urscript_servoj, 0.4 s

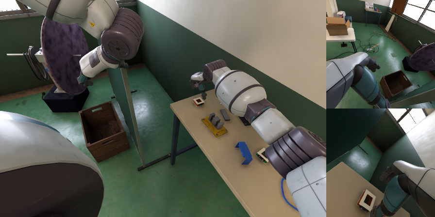R joints 76 -5 -72 51 49 -51 -7, 839 271 91, 21 -13 -97, 53 85 0, 93, tips 21 2 154, 30 115 154, 6 115 154. L joints -1 140 -3 142 -93 78 39, 402 496 376, 53 39 -75, 76 -61 23, 119, tips 21 13 152, 30 -130 154, 6 -130 154. Torso joints 554. Base. Camera 114 45 686, 58 39 -72, 56 -83 0
servoj([1.3256, -0.0790, -1.2481, 0.8976, 0.8579, -0.8951, -0.1273]) # right
rq_move(56) # right
set_thumb([0.021, 0.002, 0.154]) # right
set_index([0.030, 0.115, 0.154]) # right
set_middle([0.006, 0.115, 0.154]) # right
servoj([-0.0152, 2.4509, -0.0598, 2.4816, -1.6268, 1.3662, 0.6780]) # left
rq_move(0) # left
set_thumb([0.021, 0.013, 0.152]) # left
set_index([0.030, -0.130, 0.154]) # left
set_middle([0.006, -0.130, 0.154]) # left
set_torso([0.554])
set_base([0.000, 0.000, 0.0000])

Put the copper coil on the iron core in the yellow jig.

servoj([1.3419, -0.0489, -1.3688, 0.9039, 0.9179, -0.8188, -0.0777]) # right
rq_move(99) # right
set_thumb([0.022, 0.012, 0.154]) # right
set_index([0.030, 0.102, 0.154]) # right
set_middle([0.006, 0.102, 0.154]) # right
servoj([-0.0095, 2.4504, -0.0620, 2.4825, -1.6268, 1.3661, 0.6764]) # left
set_base([0.000, 0.000, -0.0001])
